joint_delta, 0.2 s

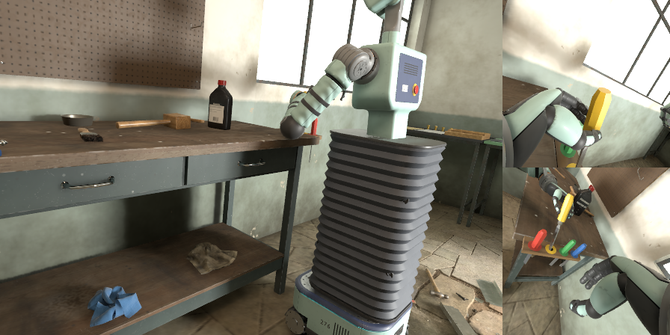R joints 20 82 -1 114 121 -82 10, 421 -330 1073, 0 0 -100, 71 70 0, 30, tips 13 18 104, 18 60 106, 4 61 106. L joints 30 24 -40 116 30 -38 101, 445 -63 1032, 4 -97 -25, -99 -1 -12, 20, tips 13 -22 104, 18 -54 105, 3 -54 105. Torso joints 285. Base. Camera -591 1349 1085, 68 -70 -23, -70 -71 9

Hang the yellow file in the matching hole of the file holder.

R500500500500500500500501t500499500i500500500m500500500 L507497498496502488502485t501481494i500512496m500506498 B500500500
